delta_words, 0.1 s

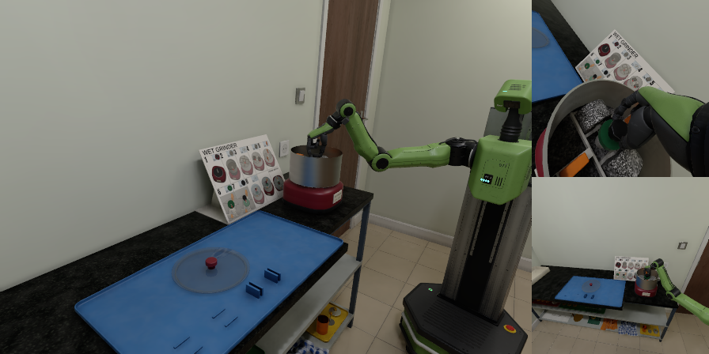R 220 345 1307, 0 100 0, -99 0 16, 12, tips -2 28 124, 28 64 125, 6 44 70, -10 41 62. Base. Camera 569, 1 33 95, 100 -3 0

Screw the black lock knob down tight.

R right 1 away 1 tipaway 0 close 12t518510497i491492496m500500499r500500500 B500500500
